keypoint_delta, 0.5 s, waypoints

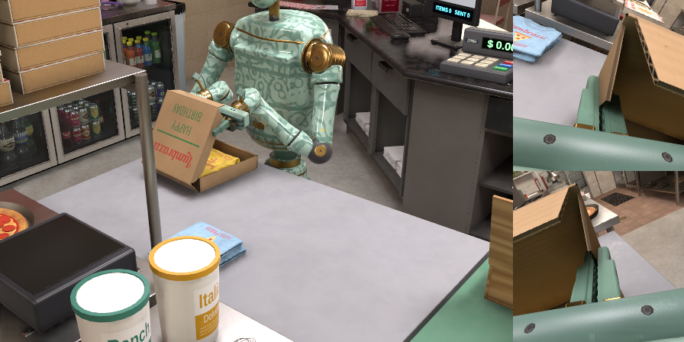R -308 751 2070, -81 8 -58, -57 11 81, 2. L -146 761 1890, -57 21 -80, -82 -10 56, 2. Base. Camera 1810, -1 43 90, 100 1 0

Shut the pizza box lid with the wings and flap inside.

R518511499487489516494490509 L499512516514490486507491494
